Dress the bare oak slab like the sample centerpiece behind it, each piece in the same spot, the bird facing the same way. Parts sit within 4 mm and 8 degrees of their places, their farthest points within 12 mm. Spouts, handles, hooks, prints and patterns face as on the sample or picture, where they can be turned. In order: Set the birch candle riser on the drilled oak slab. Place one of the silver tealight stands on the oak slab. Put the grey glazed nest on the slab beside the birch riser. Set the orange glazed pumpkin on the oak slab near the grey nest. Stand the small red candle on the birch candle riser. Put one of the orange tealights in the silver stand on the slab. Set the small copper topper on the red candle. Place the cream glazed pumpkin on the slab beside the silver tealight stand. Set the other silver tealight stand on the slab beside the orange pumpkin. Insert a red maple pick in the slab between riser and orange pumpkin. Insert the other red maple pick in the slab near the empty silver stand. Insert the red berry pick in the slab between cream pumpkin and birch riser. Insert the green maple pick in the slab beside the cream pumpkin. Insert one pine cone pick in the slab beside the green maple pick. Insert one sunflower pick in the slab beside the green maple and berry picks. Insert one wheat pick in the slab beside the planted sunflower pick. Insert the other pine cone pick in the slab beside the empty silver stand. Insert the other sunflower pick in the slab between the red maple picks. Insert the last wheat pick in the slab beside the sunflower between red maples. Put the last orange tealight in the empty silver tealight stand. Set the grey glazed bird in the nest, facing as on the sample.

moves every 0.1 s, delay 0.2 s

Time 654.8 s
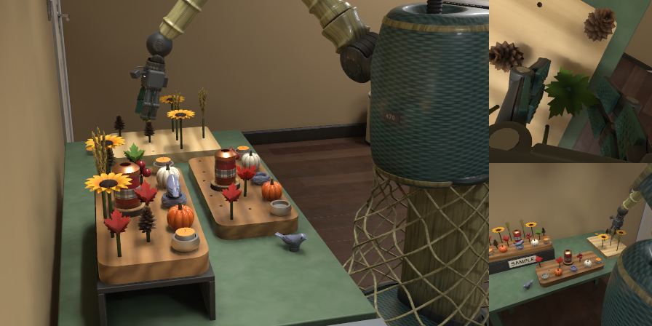C521 R417656789477597489460501592058e515514805

R493463479501493500500
R489462469500490500500
R490464462500488499500
R497468458500486499500
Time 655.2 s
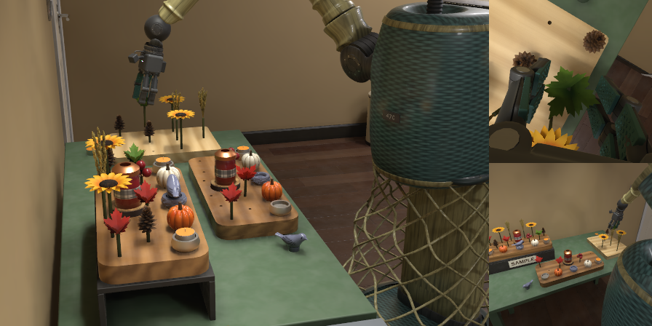C521 R415641782476596488453499588058e520509802

R508474455500486500500
R519481453499486500500
R527488453499486500500
R530493455499486500500e511492501
